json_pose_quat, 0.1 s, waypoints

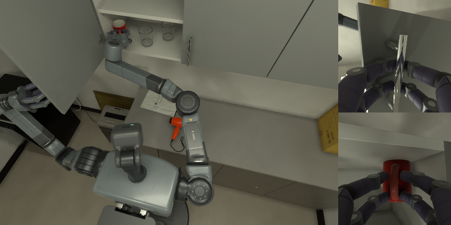R 776 355 1600, 88 31 -36, -33 94 0, 20, tips 22 -19 176, 22 20 176, -22 19 176, -22 -19 176. L 296 484 1632, 49 -87 11, 87 49 -4, 0, tips 22 14 172, 22 1 169, -22 -7 170, -22 6 171. Camera -90 -166 2297, 51 14 -85, 24 -97 -2
{"right": {"position": [0.776, 0.355, 1.600], "rotation": [0.558, -0.138, 0.813, 0.094], "gripper": 0.020, "thumb": [0.022, -0.019, 0.176], "index": [0.022, 0.020, 0.176], "middle": [-0.022, 0.019, 0.176], "ring": [-0.022, -0.019, 0.176]}, "left": {"position": [0.296, 0.484, 1.632], "rotation": [0.634, 0.325, 0.584, -0.389], "gripper": 0.000, "thumb": [0.022, 0.014, 0.172], "index": [0.022, 0.001, 0.169], "middle": [-0.022, -0.007, 0.170], "ring": [-0.022, 0.006, 0.171]}}

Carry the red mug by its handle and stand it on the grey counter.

{"right": {"position": [0.775, 0.354, 1.601], "rotation": [0.558, -0.133, 0.813, 0.098], "gripper": 0.016, "thumb": [0.022, -0.017, 0.176], "index": [0.022, 0.017, 0.176], "middle": [-0.022, 0.015, 0.176], "ring": [-0.022, -0.016, 0.176]}, "left": {"position": [0.295, 0.484, 1.633], "rotation": [0.634, 0.326, 0.583, -0.391], "thumb": [0.022, 0.009, 0.169], "index": [0.022, 0.010, 0.165], "middle": [-0.022, 0.004, 0.165], "ring": [-0.022, -0.006, 0.164]}}
